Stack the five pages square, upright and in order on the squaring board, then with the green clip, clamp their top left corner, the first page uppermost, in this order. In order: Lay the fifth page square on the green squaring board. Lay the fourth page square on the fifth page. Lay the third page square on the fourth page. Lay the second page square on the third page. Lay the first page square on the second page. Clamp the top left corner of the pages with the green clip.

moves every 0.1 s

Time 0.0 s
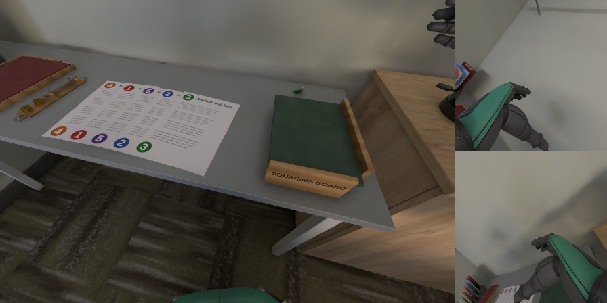C551 R578513318405508531530485594096t515488623i521606624m504606625r487607622l472604602e607580227 L428472322556507583573543447096t515512623i521394624m504394625r487393622l472396602e396562256 E495531

hold
B499503498
B498510494
R499499499 B496520488
B493530482
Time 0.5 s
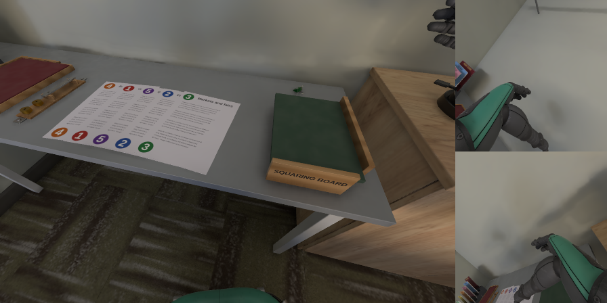C551 R578513318405508531530485594096t515488623i521606624m504606625r487607622l472604602e608580227 L428472323556507583573544447096t515512623i521394624m504394625r487393622l472396602e396562255 E495531

B491540476
B490547471
B489553467
B488558464
B488561462
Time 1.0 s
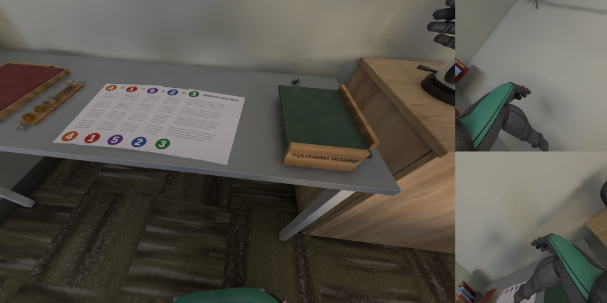C551 R578513318405508531530485594096t515488623i521606624m504606625r487607622l472604602e610580229 L428472323556507583573543447096t515512623i521394624m504394625r487393622l472396602e398562255 E495531

B488561462
B488560463
B489557465
B490552468
B491546472
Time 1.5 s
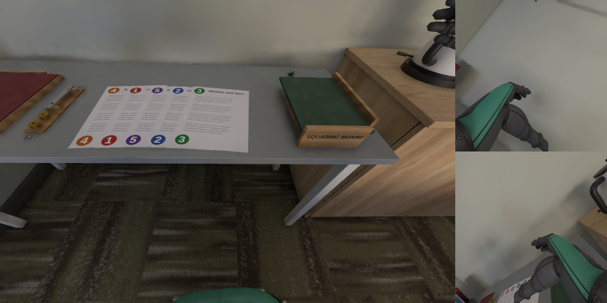C551 R578513318405508531530485594096t515488623i521606624m504606625r487607622l472604602e610580229 L428472322556507583573543447096t515512623i521394624m504394625r487393622l472396602e398562256 E495530

B492538476
L502499500 B493529482
B495518488
B498508495
hold
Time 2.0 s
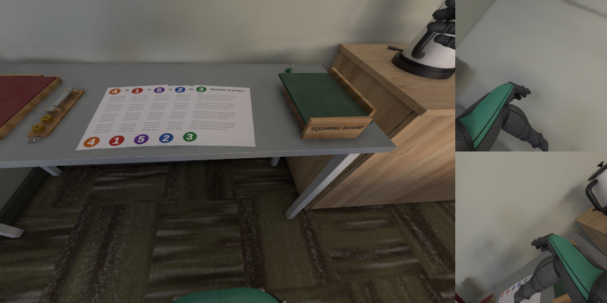C551 R578513318405509531530485594096t515488623i521606624m504606625r487607622l472604602e608580227 L428472322556507583573543447096t515512623i521394624m504394625r487393622l472396602e396562256 E495530

hold
hold
hold
E501501
E508509
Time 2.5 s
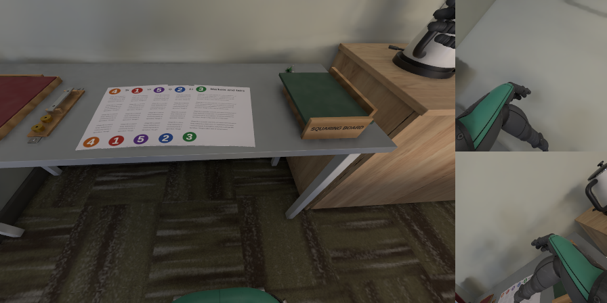C551 R578513318405508531530485594096t515488623i521606624m504606625r487607622l472604602e607580227 L428472322556507583573543447096t515512623i521394624m504394625r487393622l472396602e396562256 E495531

E518520
E522525
hold
hold
hold
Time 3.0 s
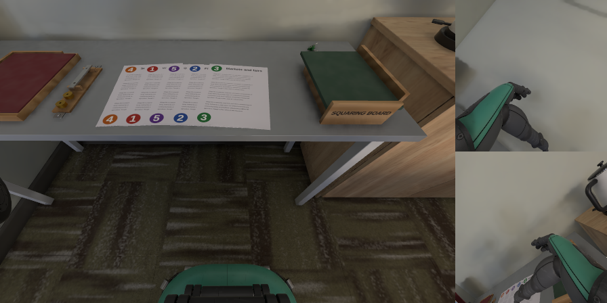C556 R584511313408508538537485592096t515488623i521606624m504606625r487607622l472604602e607578220 L435470329562507578569543442096t515512623i521394624m504394625r487393622l472396602e398560265 E500536

hold
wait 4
Li499500500m500513500r500505501
Li496500500m500539491r500528499l501515506
Li495500500m501556468r501560478l505546502
Li496500500m502545454r502557452l507562477
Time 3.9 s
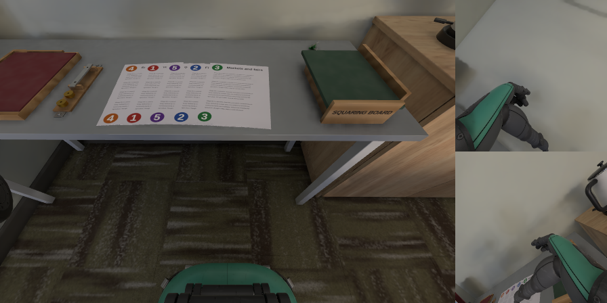C556 R585511313408508538537485592096t515488623i521606624m504606625r487607622l472604602e607578220 L436470329562507578569543442088t515512623i518395624m504424620r487414622l473406607e398560265 E500536

Lm502521461r505532448l505545454
Ll504516459
Ll501501482
Lr500500498l500499494
Ll500499497
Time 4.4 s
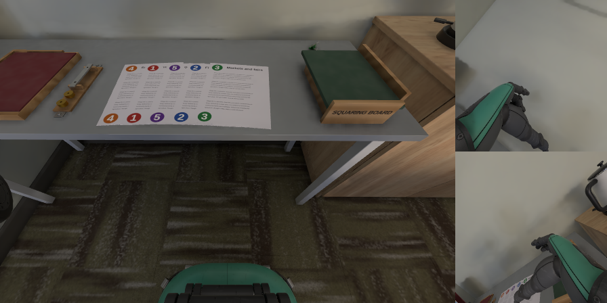C556 R585511313408508538537485592096t515488623i521606624m504606625r487607622l472604602e607578220 L436470329562507578569543442072t515512623i516395624m506457575r490460567l479461562e398560265 E500536

Ri498500500m500487500r500495501 Ll501500498
Ri496500500m500461491r500472499l501485506 Ll501500499
Ri495500500m501444468r501440477l505454502
Rm502455454r502443452l507438477
Ri498500500m502479461r505469448l506455454
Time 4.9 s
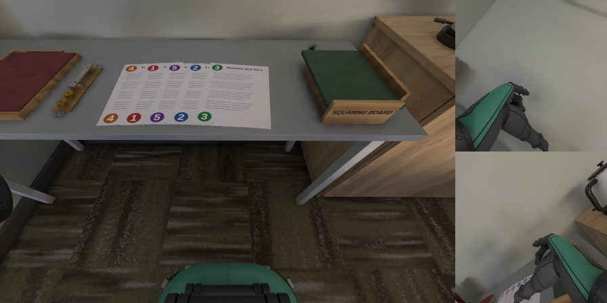C556 R585511313408508538537485592073t515488623i516604624m505548594r489546598l474555602e607578220 L436470329562507578569543442072t515512623i516395624m506457575r490460567l479461560e398560265 E500536

Rr502494470l504484459
Rr500499493l500499480
Rr500500498l501500497
R500498499r500500498l501500497 L500498499
R500491498e500493499 L500491497e507495502
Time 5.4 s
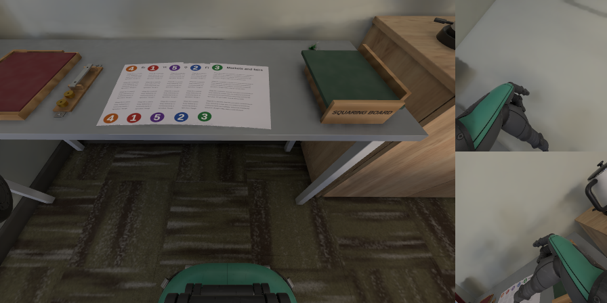C556 R585511313408508538537485592072t515488623i515606624m506544575r490540567l479538562e607578220 L436470329562507578569543442072t515512623i516395624m506457575r490460567l479461560e398560265 E500536

R500482497501500500500l500500498e499483497 L500482496501500500500e512488500
R500474497l500501500e499474495 L500473495e515480498
R500471497e501470495 L499470496e514476498
R500471499e502470496 L500471499500500500500e514475498
R500477501500500500500e500472495 L500477501e512478495
